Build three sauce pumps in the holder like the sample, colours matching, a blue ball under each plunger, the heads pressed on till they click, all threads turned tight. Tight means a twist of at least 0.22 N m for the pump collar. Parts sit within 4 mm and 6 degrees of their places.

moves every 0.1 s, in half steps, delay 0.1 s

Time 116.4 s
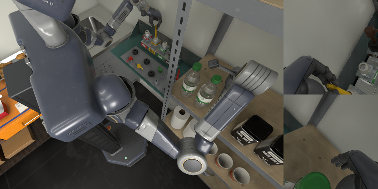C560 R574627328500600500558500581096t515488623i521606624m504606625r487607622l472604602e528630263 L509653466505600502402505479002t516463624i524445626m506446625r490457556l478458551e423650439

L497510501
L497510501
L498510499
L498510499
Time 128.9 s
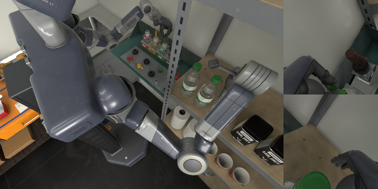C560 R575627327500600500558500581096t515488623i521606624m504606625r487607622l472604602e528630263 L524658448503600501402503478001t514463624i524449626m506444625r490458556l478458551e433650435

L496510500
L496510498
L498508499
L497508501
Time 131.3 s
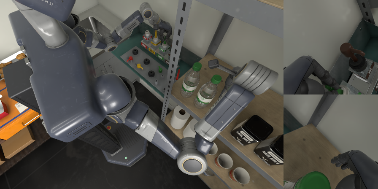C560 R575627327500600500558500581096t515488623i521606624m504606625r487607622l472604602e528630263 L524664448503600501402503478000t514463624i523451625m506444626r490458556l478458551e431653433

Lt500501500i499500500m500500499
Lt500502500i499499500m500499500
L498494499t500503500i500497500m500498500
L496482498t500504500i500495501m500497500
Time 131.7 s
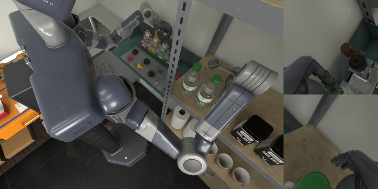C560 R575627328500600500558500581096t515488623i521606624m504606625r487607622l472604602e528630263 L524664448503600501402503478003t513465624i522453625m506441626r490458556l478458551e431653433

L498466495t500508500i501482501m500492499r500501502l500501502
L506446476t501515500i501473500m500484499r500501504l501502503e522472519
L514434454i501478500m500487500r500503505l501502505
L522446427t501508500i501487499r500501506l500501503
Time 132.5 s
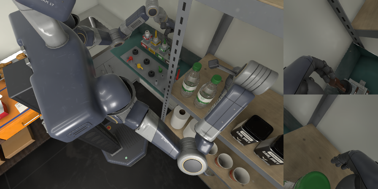C560 R575627327500600500558500581096t515488623i521606624m504606625r487607622l472604602e528630263 L533648422502600500402502478039t514480624i524426625m506426625r490459564l479460557e446645432

L529518401l500500502e540494470
L529536408
L526552417
L520568432499502502500
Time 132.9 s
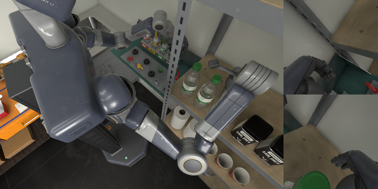C560 R575627327500600500558500581096t515488623i521606624m504606625r487607622l472604602e528630263 L540656402501600500402501478039t514480624i524426625m507426625r490460566l478460559e453646424

L513574447l501501501
L508560464
L504540477
L500518491
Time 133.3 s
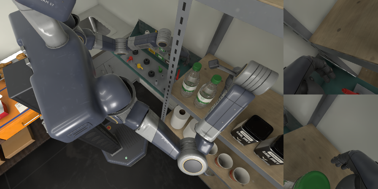C560 R575627327500600500558500581096t515488623i521606624m504606625r487607622l472604602e528630263 L543669393500600500402500479039t514480624i524426625m507426625r490460566l479461560e453651419

L499504497
L497498501
hold
hold
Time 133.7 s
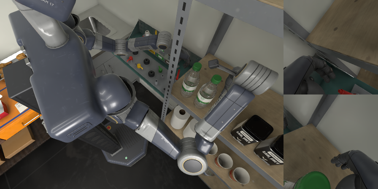C560 R575627327500600500558500581096t515488623i521606624m504606625r487607622l472604602e528630263 L543670392500600500402500479039t514480624i524426625m507426625r490460566l479461560e453651418

hold
hold
L497498503
hold
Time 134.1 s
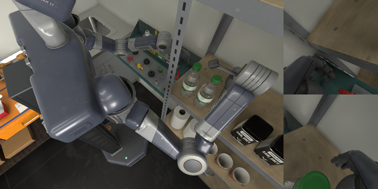C560 R575627327500600500558500581096t515488623i521606624m504606625r487607622l472604602e528630263 L543670392500600500402500479039t514480624i524426625m507426625r490460566l479461560e453651418

hold
hold
hold
hold
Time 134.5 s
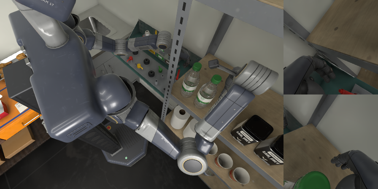C560 R575627327500600500558500581096t515488623i521606624m504606625r487607622l472604602e528630263 L543669393500600500402500479039t514480624i524426625m507426625r490460566l479461560e452651418

hold
hold
hold
hold
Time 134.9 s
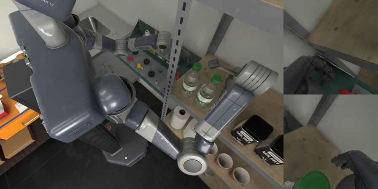C560 R575627327500600500558500581096t515488623i521606624m504606625r487607622l472604602e528630263 L543669393500600500402500479039t514480624i524426625m507426625r490460566l479461560e452651418

hold
hold
hold
L496510498t501495500i500505500m500505500
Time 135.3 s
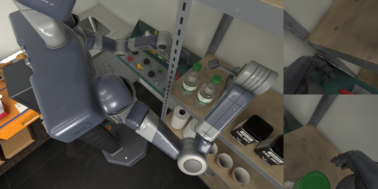C560 R575627327500600500558500581096t515488623i521606624m504606625r487607622l472604602e528630263 L543669393500600500402500479039t514480624i524426625m507426625r490460566l479461560e452651418

L497522497500498500500
L497532497t500495500m500505500
L496538498t500496500i500505500m500505500e487510499
L496534498t500496500m500505500
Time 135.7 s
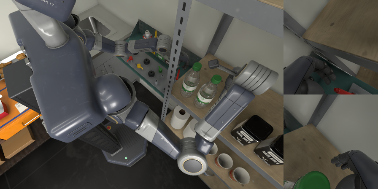C560 R575627327500600500558500581096t515488623i521606624m504606625r487607622l472604602e528630263 L543676392500600500402500478028t515475624i524431625m507432625r490460566l479461560e450653417

L496526500t500496500i500504500m500505500
L496514500t500496500i500505500m500506500
L497504501t500496500m500506500
Lt500496500i500505500m500506500
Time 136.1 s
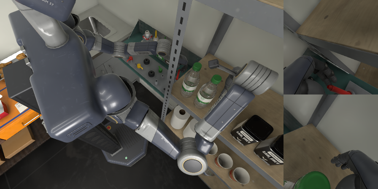C560 R575627327500600500558500581096t515488623i521606624m504606625r487607622l472604602e528630263 L543680392500600500402500478017t515470624i524437625m507439626r490460566l479461560e449655417

Lt500496500i500505500m500506500
Lt500496500i500505500m500506500
Lt500496500i500505500m500506500
Lt500495500i500505500m500506500
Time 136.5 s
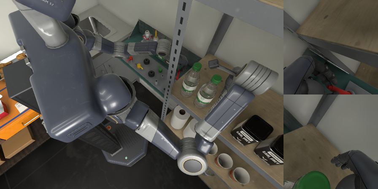C560 R575627327500600500558500581096t515488623i521606624m504606625r487607622l472604602e528630263 L543680392500600500402500478007t515466625i524443625m507445626r490460566l479461560e449655417

Lt499500500i500505500m500501499
Li500505500
Lt500493498i499501499m499505498
L497496501t501488497i499501499m499507498r500500497l500500498
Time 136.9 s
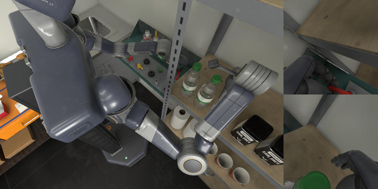C560 R575627327500600500558500581096t515488623i521606624m504606625r487607622l472604602e528630263 L543680392500600500402500478005t515467625i524447626m507446626r490460566l479461560e449655417

L497484501
L494468504i499503499l501500497
L478460514i499504498r500500497l501500497
L461458528
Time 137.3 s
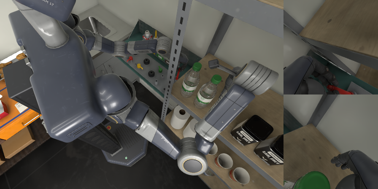C560 R575627327500600500558500581096t515488623i521606624m504606625r487607622l472604602e528630263 L541674393500600500402500478003t516465625i524445626m506447626r491460562l480461557e449654418

L440462545
L425466558t499490497r499500497l500500498
L420468565e444516527
L420470565t499489497i499505499m500507497l500500498e445512525
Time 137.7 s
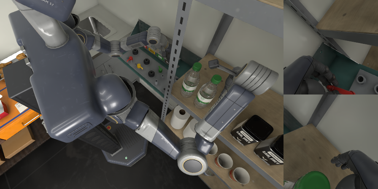C560 R574627327500600500558500581096t515488623i521606624m504606625r487607622l472604602e528630263 L527667405501600500402501478003t516465625i524445625m506447626r490460559l479461554e439657423

L424470567t499488496i499505498m499507496r500499498l500499498
L429468571i499506498m499508496
L434470578r500499498
L441470583r500499499l500499499
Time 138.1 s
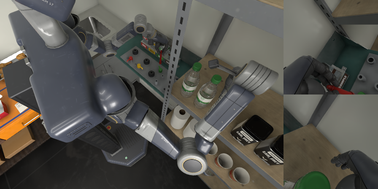C560 R575627327500600500558500581096t515488623i521606624m504606625r487607622l472604602e528630263 L512660420500600500402500478002t516464625i524446625m506447626r490459557l479460552e428659427

L448470586t499490497i499504499m500507497r500499499
L454470591t499491497i499503499m500506497r500498499l500499499e472482533
L464470595l500499499
L470470596l500499500
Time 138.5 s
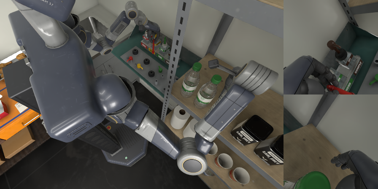C560 R574627328500600500558500581096t515488623i521606624m504606625r487607622l472604602e528630263 L502654440500600500402500478003t516464625i524446625m506447626r490457556l478459551e421656433

L474472596
L478474598t499489497
L482474599t499488496i498504498m500507496
L482474599500500500500
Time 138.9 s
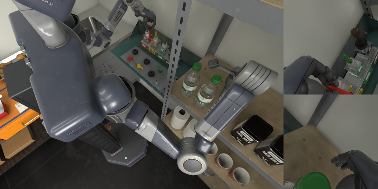C560 R574627328500600500558500581096t515488623i521606624m504606625r487607622l472604602e528630263 L498648462500600500402500478003t516464625i524446625m506447626r490457556l478458551e420649440

L481474595t499488496
L484478585
L485494563e493474521
L487508538
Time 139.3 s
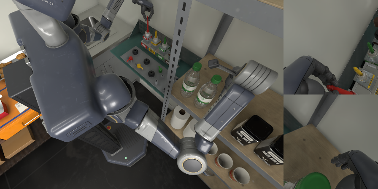C560 R574627328500600500558500581096t515488623i521606624m504606625r487607622l472604602e528630263 L495644481500600499402499479003t516464625i523446625m507447626r490457556l478458551e419642446

L493508516t499490497i499504499m499507497
Lt498491497i500503499m499506497
hold
hold
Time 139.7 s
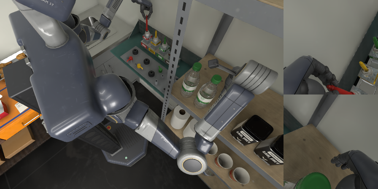C560 R574627328500600500558500581096t515488623i521606624m504606625r487607622l472604602e528630263 L494645483500600500402500478003t515464625i524446625m507447626r490457556l478458551e418642446

Li499503499
hold
L497500497
hold
L499498497
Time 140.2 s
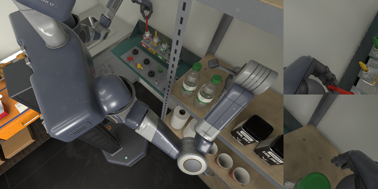C560 R574627328500600500558500581096t515488623i521606624m504606625r487607622l472604602e528630263 L494646483500600500402500478003t515464625i524446625m507447626r490457556l478458551e418642446

hold
hold
hold
L496502498503500497500
L497506497506500496500
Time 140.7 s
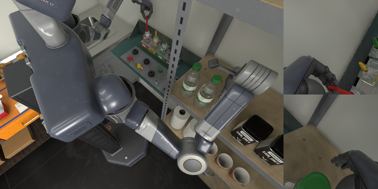C560 R574627328500600500558500581096t515488623i521606624m504606625r487607622l472604602e528630263 L494646483500600501402501478003t515464625i524446625m507447626r490457556l478458551e418643446

L495506496508500497500
L497506497508500497500
L497508497505500498500
L498510499
